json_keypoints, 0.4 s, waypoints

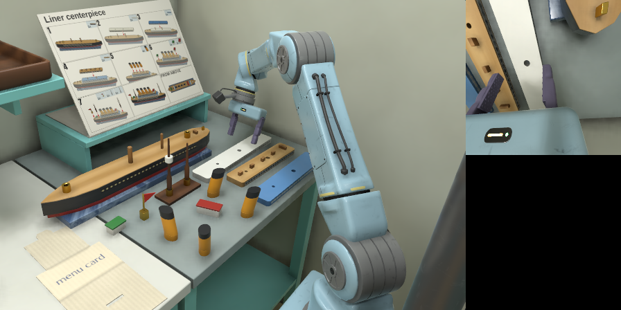R 551 -266 60, -1 39 -92, 100 2 0, 69. Camera -53 577 571, 50 -71 -49, -79 -61 6
{"arm": {"points": [552.0, -313.4, 170.2, 506.3, -267.1, 59.9, 595.3, -265.7, 59.6]}}

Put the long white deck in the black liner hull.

{"arm": {"points": [547.8, -297.3, 130.6, 502.3, -252.4, 19.7, 591.2, -250.3, 19.7]}}
